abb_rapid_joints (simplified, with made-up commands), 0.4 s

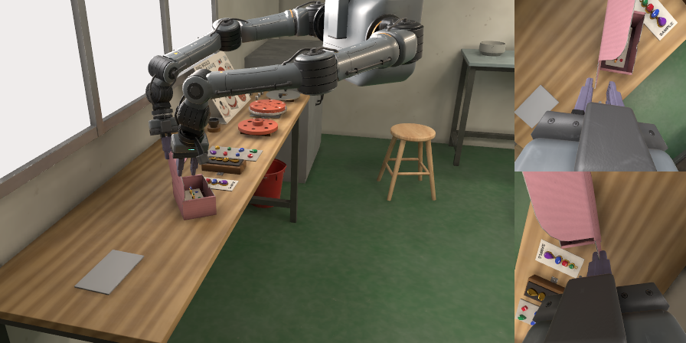R joints 85 14 -108 45 -61 26 38, 648 -120 138, 0 34 -94, 100 -2 0, 1. L joints 85 23 -94 56 -65 17 32, 645 120 187, 6 -41 -91, -100 5 -9, 28. Torso joints 498. Base. Camera 916 1377 767, -33 -85 -42, -93 37 -1
T_ROB_R: MoveAbsJ [85.3,13.7,-107.8,44.5,-61.3,26.2,37.8], v10, fine, tool0;
T_ROB_R: g_MoveTo 0.9;
T_ROB_L: MoveAbsJ [84.9,22.8,-94.1,56.3,-65.3,17.4,32.5], v10, fine, tool0;
T_ROB_L: g_MoveTo 27.9;
Set_torso [498.1];
Set_base [0.0,0.0,0.0];

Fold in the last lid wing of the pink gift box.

T_ROB_R: MoveAbsJ [85.5,13.8,-107.7,44.7,-61.5,26.2,37.8], v10, fine, tool0;
T_ROB_R: g_MoveTo 0.0;
T_ROB_L: MoveAbsJ [84.8,10.0,-103.0,37.1,-67.5,25.3,30.1], v200, fine, tool0;
T_ROB_L: g_MoveTo 16.9;
Set_torso [495.8];
